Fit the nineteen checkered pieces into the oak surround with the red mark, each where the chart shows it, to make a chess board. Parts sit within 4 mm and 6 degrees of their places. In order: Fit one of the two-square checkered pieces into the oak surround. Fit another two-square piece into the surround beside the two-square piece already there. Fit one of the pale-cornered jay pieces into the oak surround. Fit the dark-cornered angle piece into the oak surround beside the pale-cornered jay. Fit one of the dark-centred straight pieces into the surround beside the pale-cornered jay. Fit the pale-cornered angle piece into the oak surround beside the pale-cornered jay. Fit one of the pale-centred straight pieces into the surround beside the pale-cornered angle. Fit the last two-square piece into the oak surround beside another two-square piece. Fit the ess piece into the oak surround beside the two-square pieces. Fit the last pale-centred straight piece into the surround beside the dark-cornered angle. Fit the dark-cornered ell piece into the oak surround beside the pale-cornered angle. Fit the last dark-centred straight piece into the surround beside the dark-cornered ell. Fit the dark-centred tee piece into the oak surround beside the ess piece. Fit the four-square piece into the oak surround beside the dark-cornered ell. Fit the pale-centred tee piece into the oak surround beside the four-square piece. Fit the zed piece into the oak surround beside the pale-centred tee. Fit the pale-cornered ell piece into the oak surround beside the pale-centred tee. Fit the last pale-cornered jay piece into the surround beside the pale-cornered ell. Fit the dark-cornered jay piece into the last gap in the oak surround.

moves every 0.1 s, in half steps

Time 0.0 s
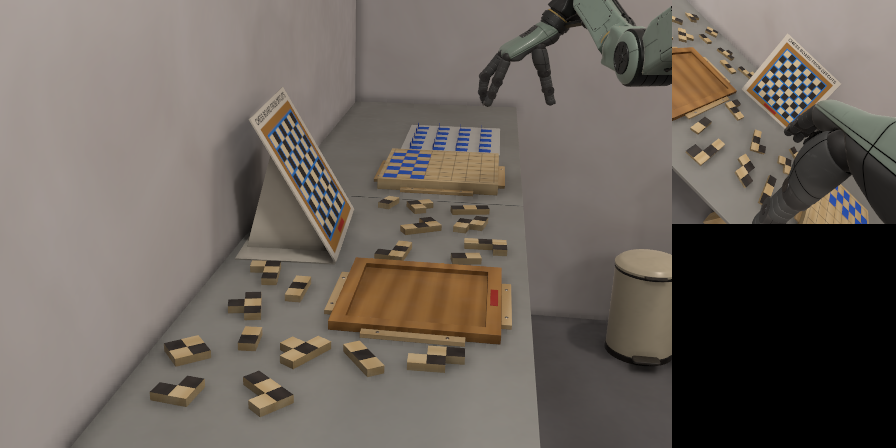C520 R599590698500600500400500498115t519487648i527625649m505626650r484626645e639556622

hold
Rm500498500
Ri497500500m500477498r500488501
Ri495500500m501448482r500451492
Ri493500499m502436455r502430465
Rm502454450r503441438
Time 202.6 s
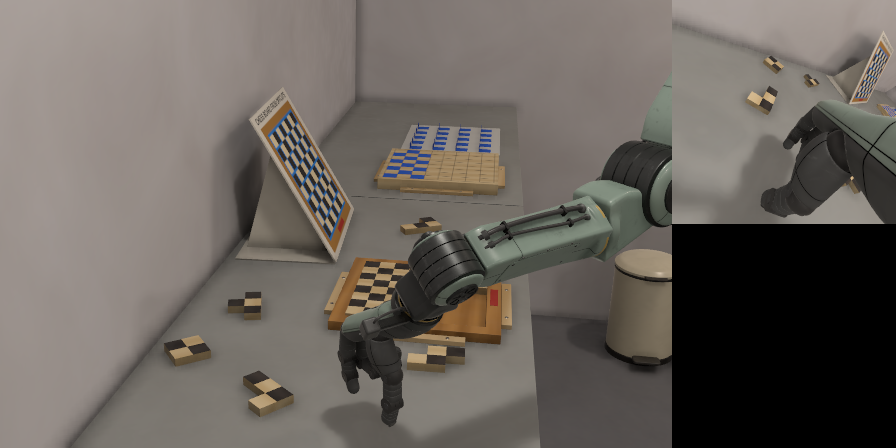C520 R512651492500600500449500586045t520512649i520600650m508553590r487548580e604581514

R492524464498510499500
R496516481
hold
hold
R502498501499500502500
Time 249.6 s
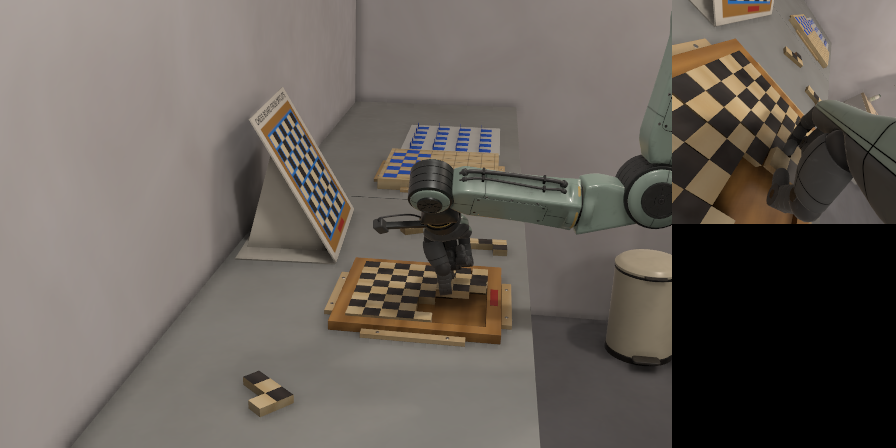C520 R551656594521598495519501598012t523534629i524577631m508554576r487551567e623598559

hold
R501502498
R501506498
R500508500
R500510500
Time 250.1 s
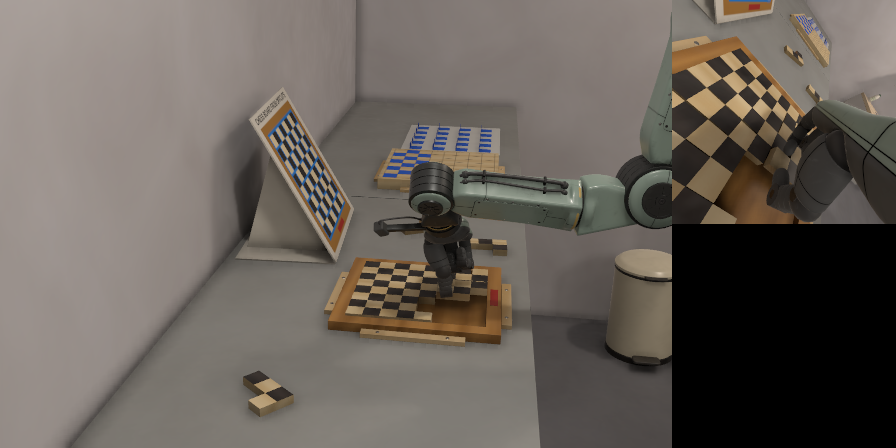C520 R552657594522598495519501598012t523534629i523577631m508554576r487551567e623598559

R500510500
R499508502
R497504505
R496500507
hold
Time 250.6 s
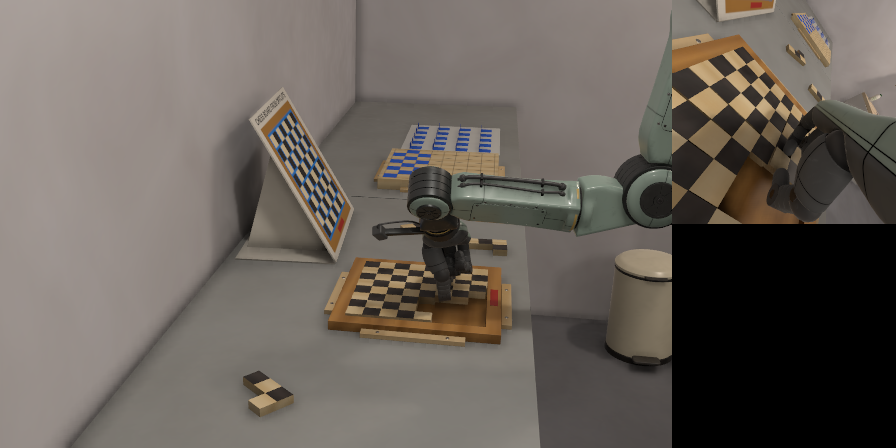C520 R551659595522598495519501598012t522534629i523576631m508554576r487551567e623598559

hold
R499500502
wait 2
Rt501509496i502492497
Rt500499500i500499500
Ri500501500
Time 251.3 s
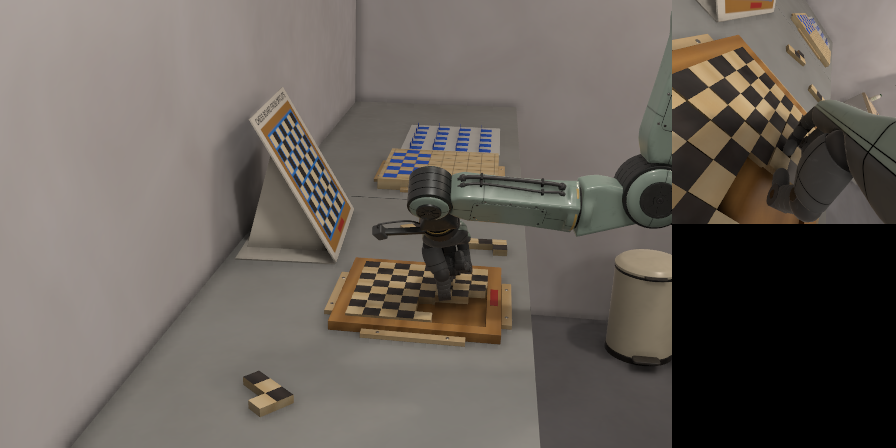C520 R551659595521598495519501598013t523534629i524576631m508554576r487551567e623598559

Rt500499500
Rt500499500i500502500m500500501r500500501
Rt500496500i499506500m500499506r500498506
Ri499506499m500498509r500497508
Rt500498499m500498509r500497508
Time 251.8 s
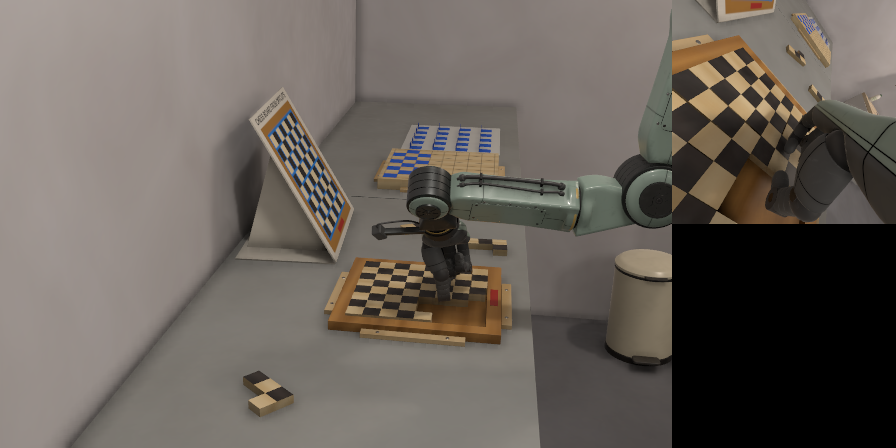C520 R551659595521598495519501598018t522530629i523582631m508553581r487549573e623598559

Rm500500507r500499506
Rm500501505r500500504
hold
hold
R500498500r500500501
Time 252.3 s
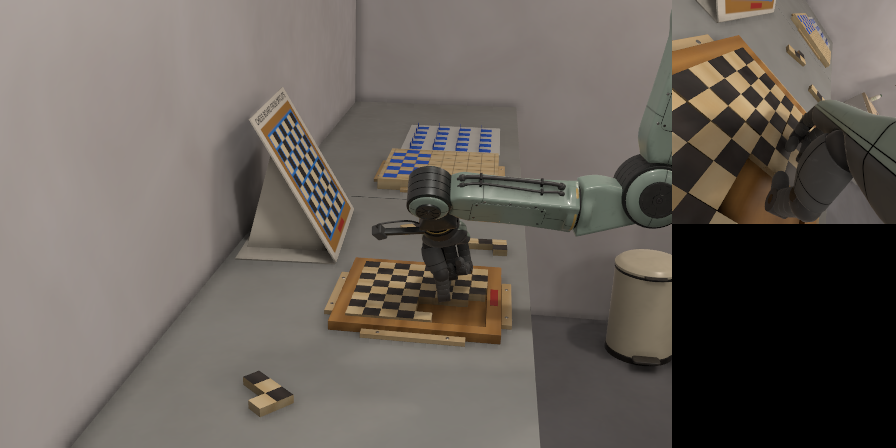C520 R551659595521598495519501598020t522530628i523583630m508553589r487548579e623598559

hold
R499492502
R501484503
R502474516500498500500
R500466536502496501500
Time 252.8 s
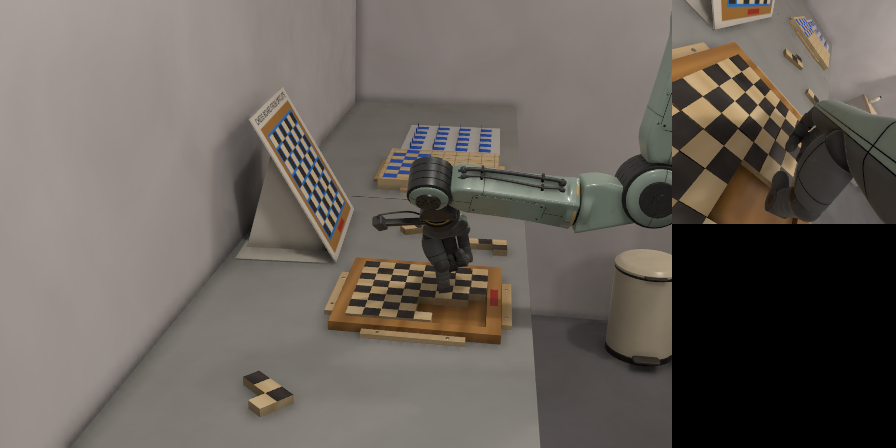C520 R551654598521598495518501598020t522530628i523583630m508553589r487548580e623598559

R499470564502492504500
R500486591503486507500
R501496608503482507500
R501500615503482507500
R499500619503482509500
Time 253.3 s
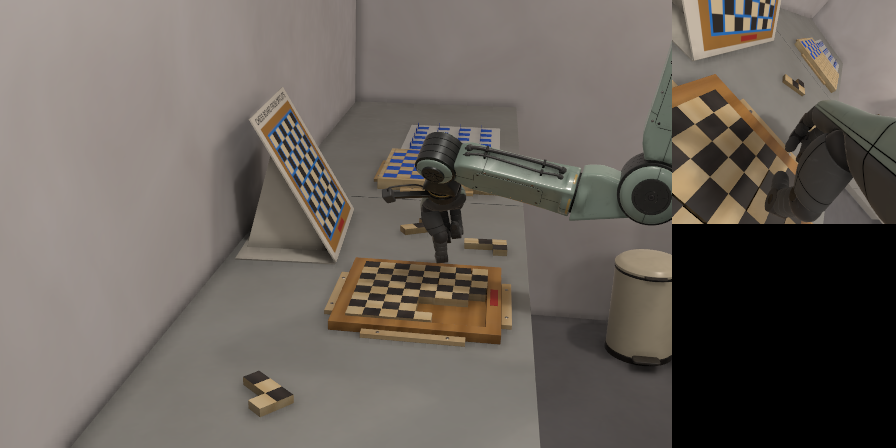C520 R551651625516599498504501600020t522530628i523583630m508553589r487548580e624598563

R499500619503482509500
R500498621506482509500
R501500620505482510500
R501500620503482509500
R500500621503482509500
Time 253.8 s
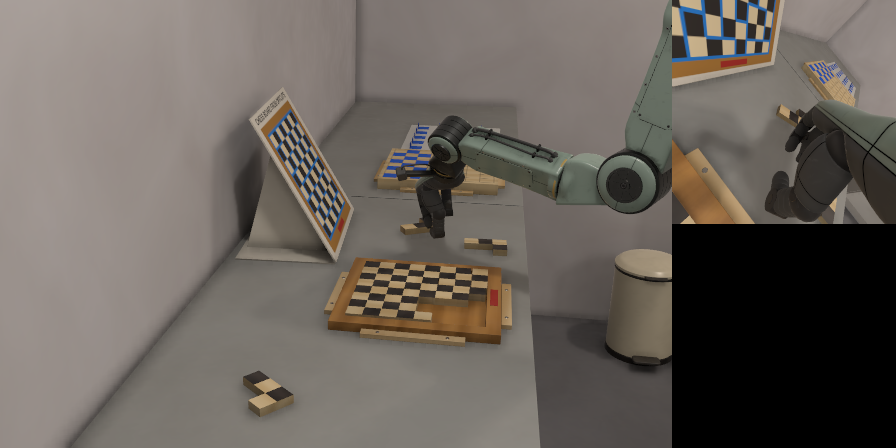C520 R550651658509600502487500599020t522530628i523583630m508553589r487548580e621597571

R500498621503482509500
R500500621503482509500
R500504614503482509500
R502514604502484508500
R501522582502488508500
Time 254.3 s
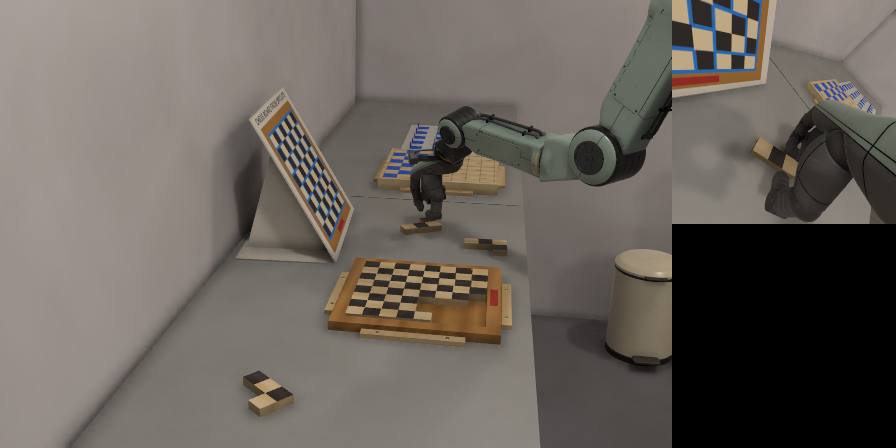C520 R550653686502600502472498596020t522530628i523583630m508553589r487548580e614591589

R498522554501492506500
R499516528502496504500
R499508509
hold
hold
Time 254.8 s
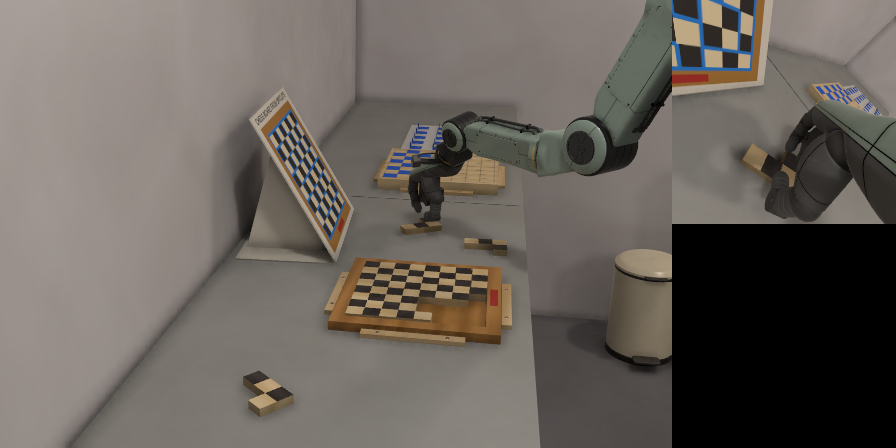C520 R550657694499600503468497595020t522530628i523583630m508553589r487548580e613589595

R500500500
R500506500
R498516499
R498522499
R500520500
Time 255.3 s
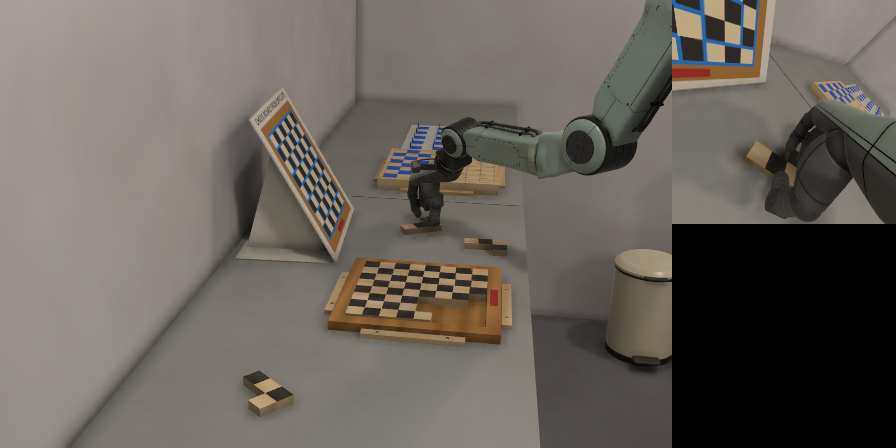C520 R549660694499600503468497595020t522530628i523583630m508553589r487548580e612588595

R500518500
R500512500t500504499i500497499m500500499r500500499
R500508500t500501500i500499500m500500501r500500501
Rt500502500i500498500m500499500r500500499
Rt500506498i501494498m500500497r500500497
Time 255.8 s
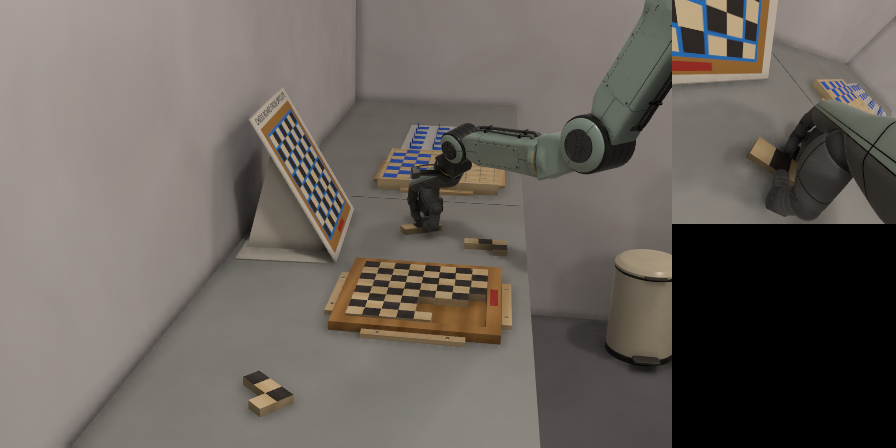C520 R549663694499600503468496595017t522531628i523582630m508553590r487548580e612588596

Rt500501500i500497500m499500500r499500500
Rt500502501i500496501m500500501r500500501
Rt500499501i500499501
Rt500502499i500497499m500500499r500500499
Rt500504498i501496498m500500497r500501497
Ri501495498m500500496r500500497
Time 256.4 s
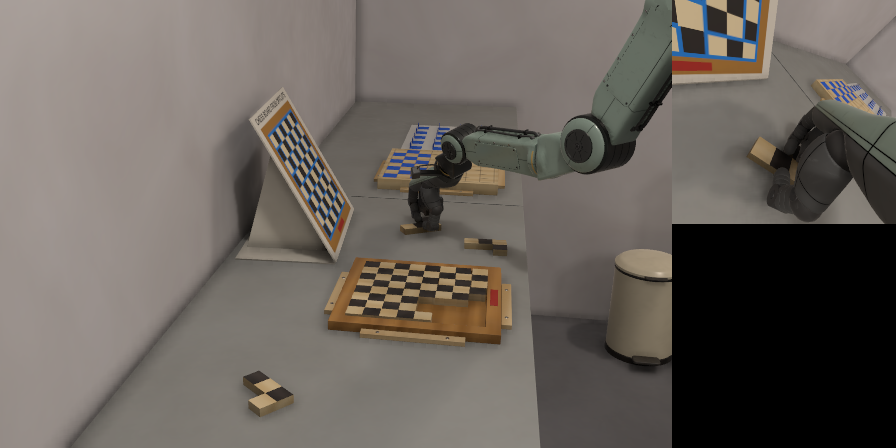C520 R549663694499600503468496595012t522534628i523578630m508552587r486549577e612588596

Rt501505498m500500496r500500497
Rt501506498i501494498m500500497r500500497
R500498500i501493498m500500497r500501497
R500494500t500507498i501492497
R500488500t500508497m500500498r500501498
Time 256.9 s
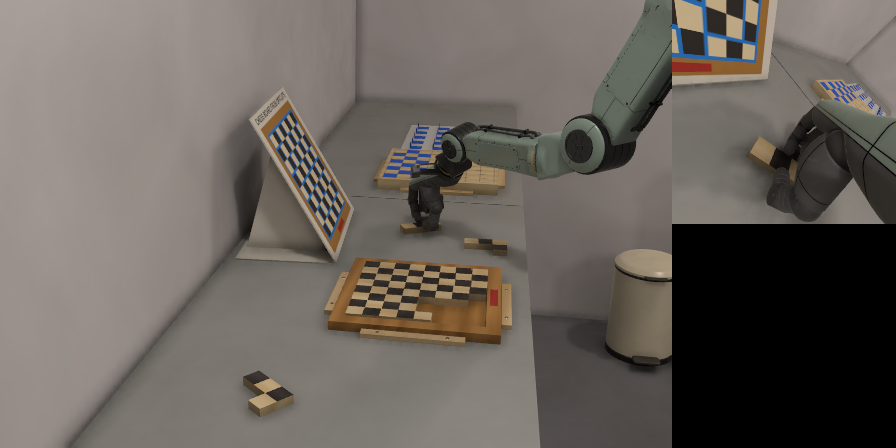C520 R549662694499600503468496595012t523534629i523577631m508552582r486550573e612588596

R500482500t500509497i501491496
R501478498
R501480498t501511496i502490496m500501498r500500499
R500482500
R499490502t501512495i502489495r500500498
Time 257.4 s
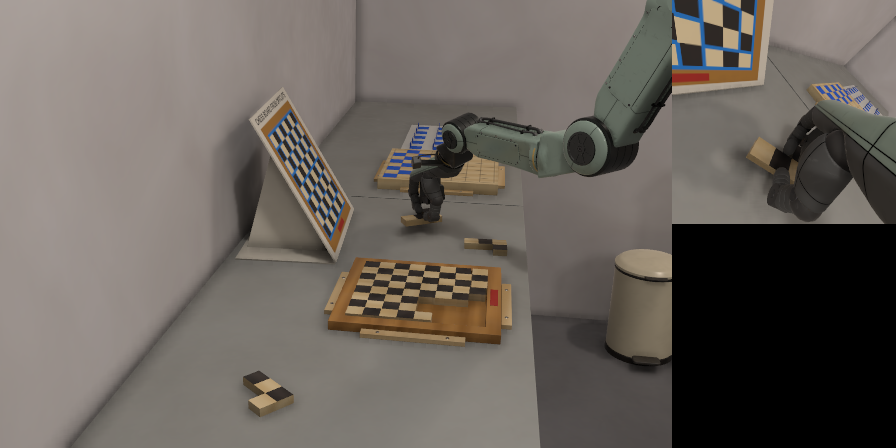C520 R550657694499600504468496595012t522535629i524577631m508553580r486550571e613589595

hold
Rt501513494i502487494m500500498r500501499
hold
R499496497500498500500t501514494i502486494r500501499
R500488488500492500500
R499480476500484500500t502516493i503485493m500500499r500500498
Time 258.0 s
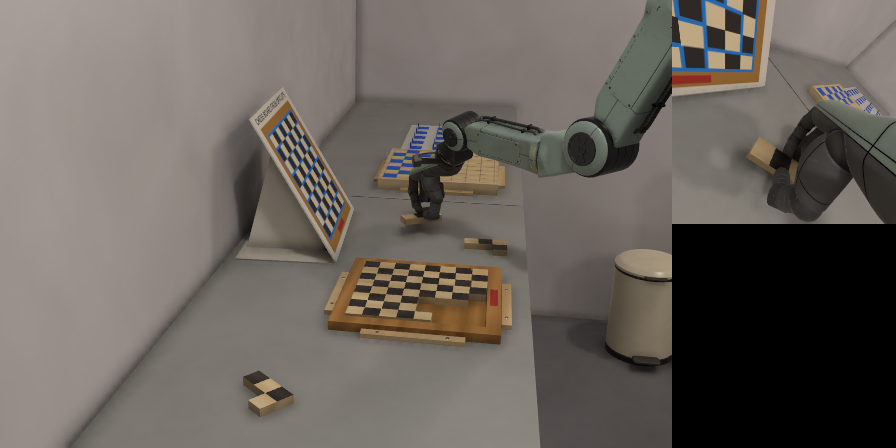C520 R549656693499600503466496594012t522534629i523577631m508553578r486551569e613589594

R498476456500470500500
R499478435500454500500
R501488422498446499500m500501499r500501499
R500496416498442499500
R497500412497438501500
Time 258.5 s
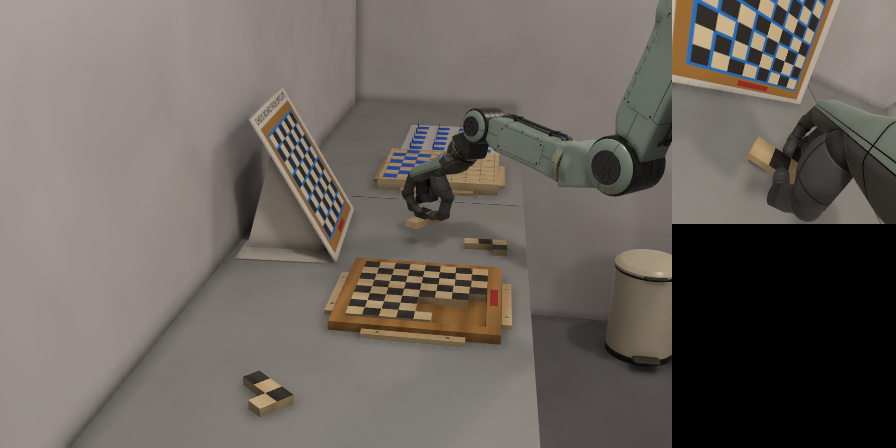C520 R549651675498600503430497571012t523535629i524577631m508554576r486552567e622595583

R497502412497436501500
R499502411497436501500
R499500411497436501500
R497500410497436501500
R497502410497436501500
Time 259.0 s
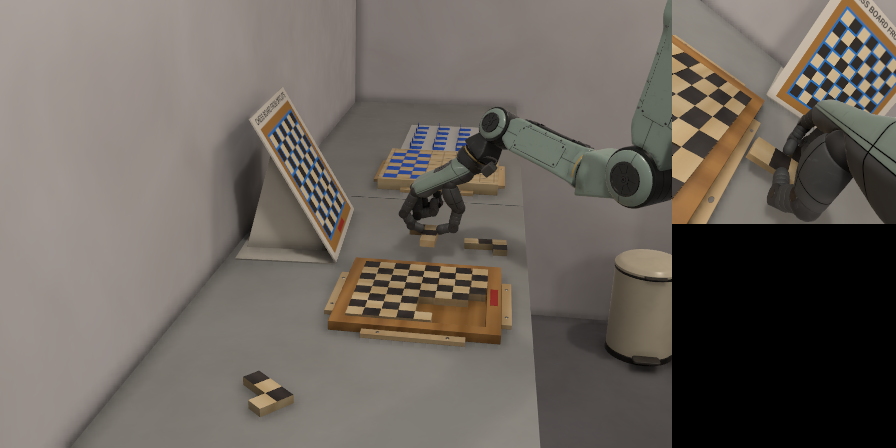C520 R548651651497600502402497519012t523535629i524577631m508554576r486552567e627597576

R499502411496436499500
R497500410496436499500
R497500410496436499500
R497502410497436498500
R497500410498436499500
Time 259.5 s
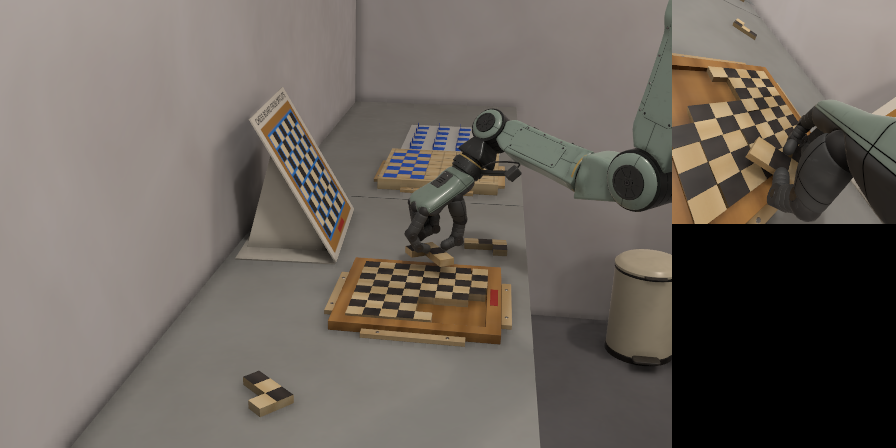C520 R548651625497600500409497459012t523535629i524577631m508554576r486552567e626597574

R496500411498436499500
R497500410497434498500
R497500410497436498500
R496500411497438498500
R497502412497438498500
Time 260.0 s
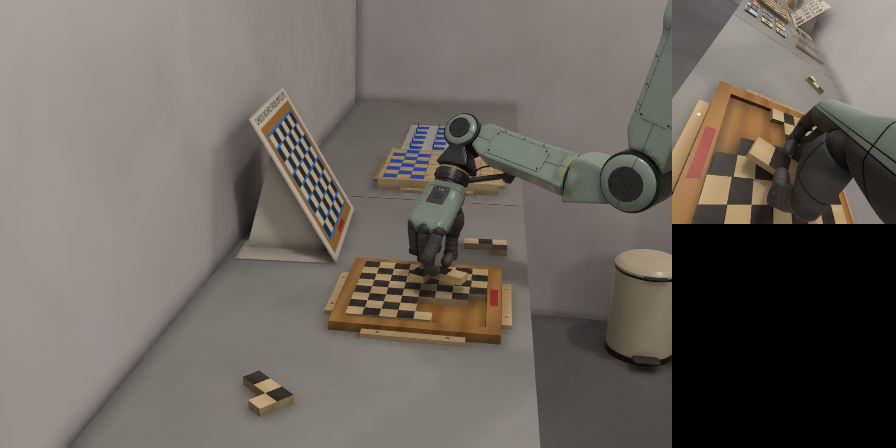C520 R547651601499600498449498414012t523535629i524577631m508554576r486552567e622597572

R498506427496448499500
R499512442497460501500
R499518466498476499500
R500520486498488499500
R501512496
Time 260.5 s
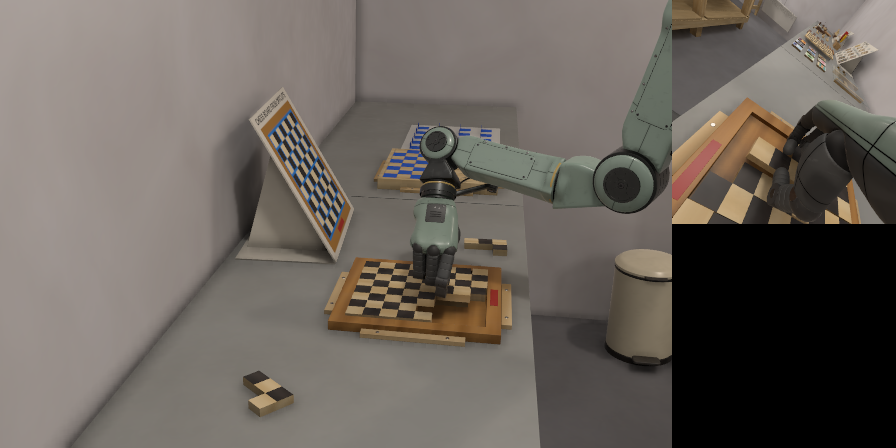C520 R547655587500600497479497402012t523535629i524577631m508554576r486552567e619596571

hold
hold
R500502500
R497506501497500501500
hold
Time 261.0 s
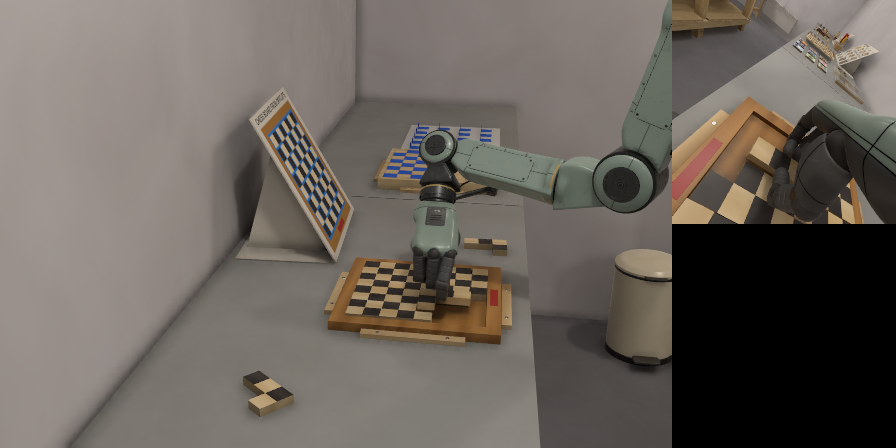C520 R547656587500600496480496402012t523535629i524577631m508554576r486552567e618596571

hold
hold
R503502499
R503504499
R500506500
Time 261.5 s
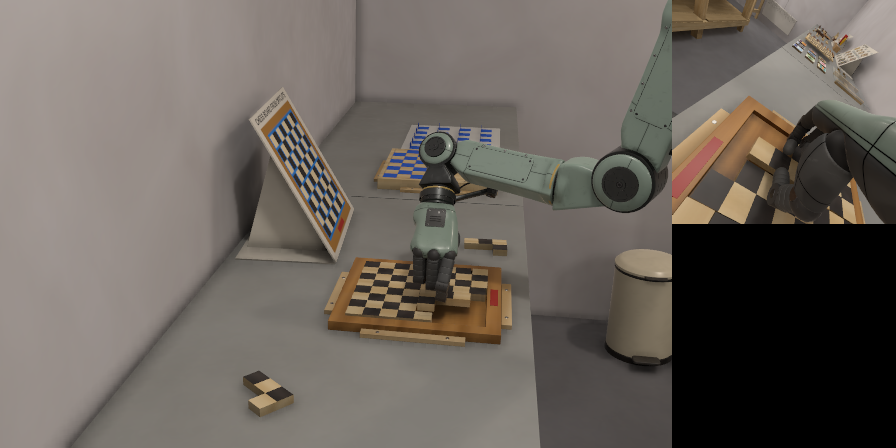C520 R547657587500600496480496402012t523535629i524577631m508554576r486552567e618596571

R500510500
R500512500
R500512500
R496508502
R495504504503498499500
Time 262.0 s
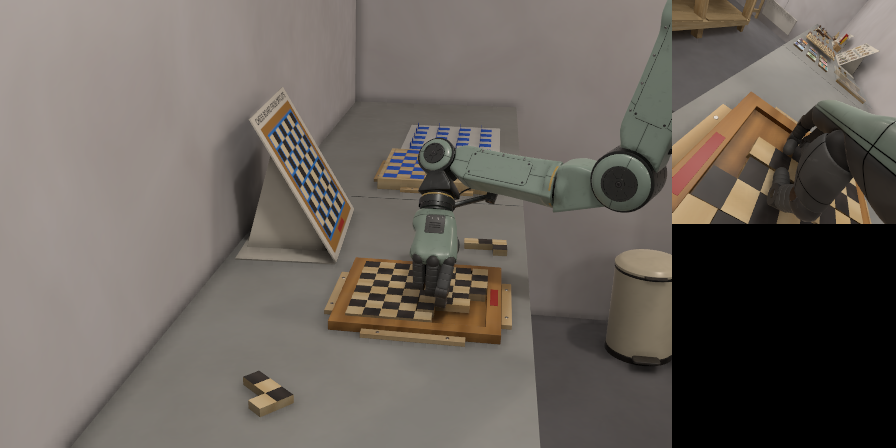C520 R547660587500600496480496402012t523535629i524577631m508554576r486552567e618596572

R497500505
R498500503500500500500
hold
hold
Rt501508497i501492497
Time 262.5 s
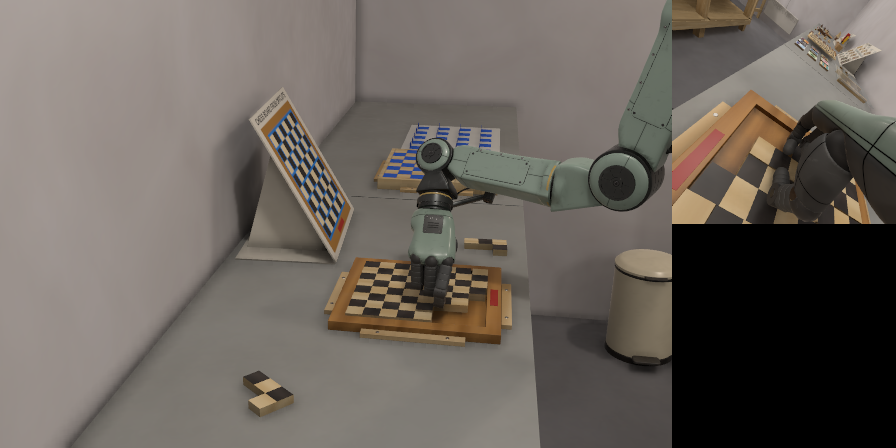C520 R546660588500600496480496402012t523535629i524577631m508554576r486552567e617596572

Rt500499500i500499500
Ri500501500
hold
Rt500498500i500502500
Rt500498500i500503500m500500501r500499501
Rt500495500i499505499m500499506r500498506
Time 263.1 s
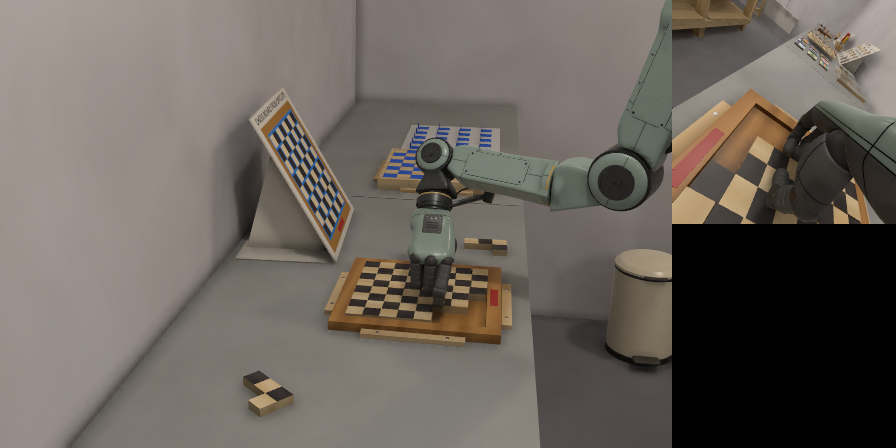C520 R546660588500600497480497402014t523533629i524579632m508554576r486552567e617596572

Rt500497500m500500507r500497508
Rm500500507r500497508
Rm500499506r500499506
Rm500499505r500500504
Rm500499504
